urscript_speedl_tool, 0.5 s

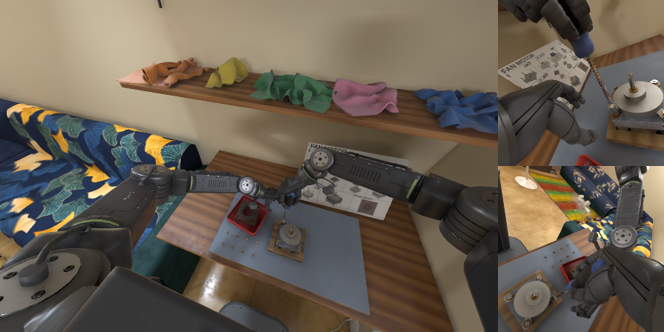R 139 510 316, 8 99 -12, -100 9 2, 18, tips 13 23 104, 20 51 106, 5 56 105, -9 36 47, -18 35 43. L 119 626 367, 28 94 -18, -93 22 -29, 49, tips 13 -8 104, 20 -70 106, 5 -70 105, -8 -34 55, -18 -33 50. Base. Camera 753, 0 71 70, 100 0 0

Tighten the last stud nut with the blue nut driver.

speedl(in_tool([-0.002, 0.006, 0.000, -0.19, 0.13, 1.67]), a=5) # right
rq_move(246) # right
set_thumb([0.000, 0.000, 0.000]) # right
set_index([0.000, 0.000, 0.000]) # right
set_middle([0.000, 0.000, 0.000]) # right
set_ring([0.000, 0.000, 0.000]) # right
set_little([0.000, 0.000, 0.000]) # right
speedl(in_tool([0.001, -0.001, 0.000, 0.00, 0.00, 0.00]), a=5) # left
rq_move(98) # left
set_thumb([0.000, 0.000, 0.000]) # left
set_index([0.000, 0.000, 0.000]) # left
set_middle([0.000, 0.000, 0.000]) # left
set_ring([0.000, 0.000, 0.000]) # left
set_little([0.000, 0.000, 0.000]) # left
set_base([0.000, 0.000, 0.000])
